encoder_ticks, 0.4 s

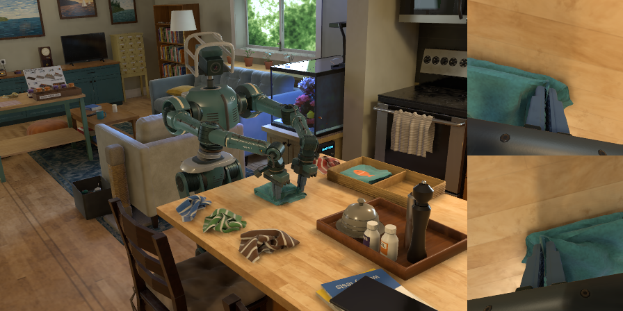R joints 88 4 -102 36 108 -84 -61, 600 -75 41, -12 11 -99, -99 -2 12, 6. L joints 87 3 -101 35 106 -83 -60, 598 61 34, -12 -11 -99, 99 -1 -12, 4. Torso joints 459. Base. Camera 1938 -1211 843, -77 54 -33, 58 81 -5
3049,2098,884,2454,3277,1093,1350,6,3036,2077,898,2442,3259,1098,1370,4,459,0,0,2048

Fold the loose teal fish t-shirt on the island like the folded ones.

3041,2092,884,2441,3271,1104,1342,3,3029,2073,898,2429,3253,1109,1361,2,459,0,0,2048
